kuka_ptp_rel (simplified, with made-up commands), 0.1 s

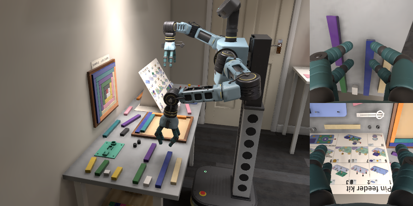R joints 112 26 -88 100 111 -97 -14, 409 -42 306, 0 0 -100, 0 100 0, 112, tips 19 -66 131, 19 66 131, -19 66 131, -19 -66 131. L joints 100 115 -113 114 81 -73 1, 305 520 75, 12 -1 -99, -99 -1 -12, 28, tips 18 22 131, 19 -22 131, -19 -22 131, -19 22 131. Torso joints 695. Base. Camera 93 1489 675, 24 -89 -38, -97 -26 -1

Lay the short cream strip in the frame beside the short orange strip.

R: PTP_REL {A1 0.05, A2 -0.01, A3 0.04, A4 -0.04, A5 0.05, A6 -0.06, A7 -0.01}
L: PTP_REL {A1 0.75, A2 0.74, A3 0.28, A4 -3.93, A5 0.55, A6 -1.76, A7 -4.58}
L: GRIP(27.6)
